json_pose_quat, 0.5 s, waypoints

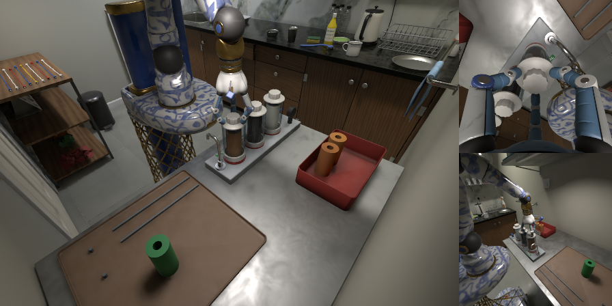R 410 -29 203, 0 0 -100, -98 -19 0, 54, tips 0 -35 147, 30 17 146, -30 18 147. Base. Camera 818 -453 582, -53 52 -67, 73 69 -4
{"arm": {"position": [0.410, -0.029, 0.203], "rotation": [0.002, -0.772, 0.635, -0.001], "gripper": 0.054, "thumb": [0.000, -0.035, 0.147], "index": [0.030, 0.017, 0.146], "middle": [-0.030, 0.018, 0.147]}, "base": [0.000, 0.000, 0.000]}

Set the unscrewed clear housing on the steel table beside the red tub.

{"arm": {"rotation": [0.002, -0.907, 0.422, -0.001], "gripper": 0.020, "thumb": [0.000, -0.003, 0.134], "index": [-0.005, -0.003, 0.129], "middle": [0.005, -0.003, 0.128]}, "base": [0.000, 0.001, 0.000]}
